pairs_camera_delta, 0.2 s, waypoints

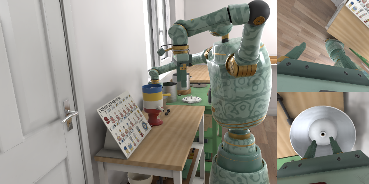R 146 44 2146, 8 97 24, -94 -1 35, 44. L 183 -45 1114, 8 97 24, 0 -24 97, 110. Base. Camera 662, -8 -97 -24

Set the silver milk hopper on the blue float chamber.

R: position x=+3 y=+38 z=+8 rotation rx=+0.0 ry=+0.0 rz=+0.1 | L: position x=+0 y=+0 z=+0 | base forward=+0 left=+0 turn_left=+0.0
